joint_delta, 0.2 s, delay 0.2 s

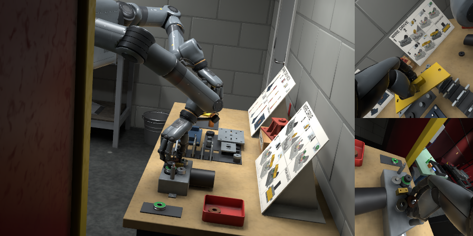R joints 84 29 -110 69 -81 93 -7, 483 -124 921, -2 -3 -100, -50 -87 3, 33, tips 17 22 123, 26 71 125, 6 71 124, -13 40 67. L joints 49 84 -72 136 33 -59 81, 506 192 1045, 0 0 -100, -100 5 0, 7, tips 17 -34 123, 24 -57 125, 6 -57 125, -14 -43 56. Torso joints 774. Base. Camera 928 -1528 1534, -29 91 -30, 94 33 10

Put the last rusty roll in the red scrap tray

R499499500499500499499483t501506499i500494499m500495499r500500499 L500500500499501500499493t507461479i498523489m500518490r500500500 B500500500
